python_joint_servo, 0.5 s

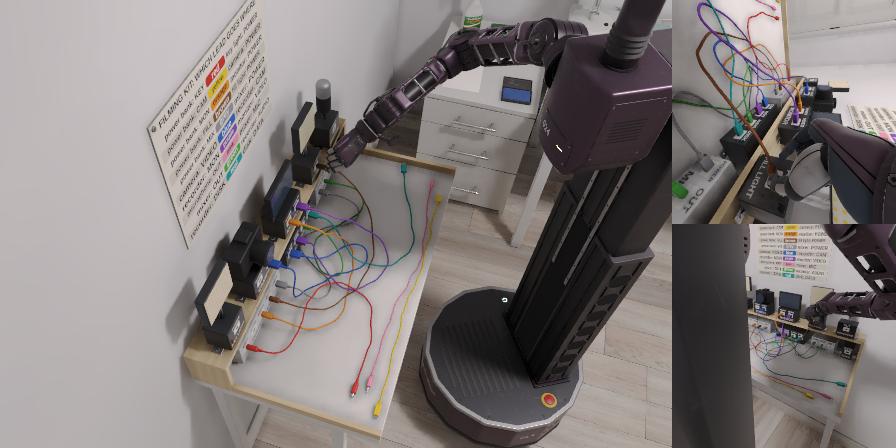R joints 16 57 -40 98 24 -24 -23, 521 -290 951, 60 -37 -71, 53 85 1, 12, tips 12 23 104, 13 58 105, 5 36 57, -9 34 51, -18 32 47. Torso joints 824. Base. Camera 717 762 2048, -12 -61 -78, -98 20 0
arm.servo_j([0.272, 0.990, -0.701, 1.719, 0.420, -0.426, -0.396])
arm.gripper.move(0.012)
arm.move_thumb(0.012, 0.023, 0.104)
arm.move_index(0.013, 0.058, 0.105)
arm.move_middle(0.005, 0.036, 0.057)
arm.move_ring(-0.009, 0.034, 0.051)
arm.move_little(-0.018, 0.032, 0.047)
torso.move(0.824)
base.move(0.000, 0.000, 0.000)

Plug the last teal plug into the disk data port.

arm.servo_j([-0.250, 0.677, -0.256, 1.988, -0.270, -0.815, -0.027])
arm.gripper.move(0.011)
arm.move_thumb(0.013, 0.023, 0.104)
arm.move_index(0.012, 0.057, 0.105)
arm.move_middle(0.005, 0.036, 0.062)
arm.move_ring(-0.009, 0.033, 0.054)
arm.move_little(-0.018, 0.033, 0.050)
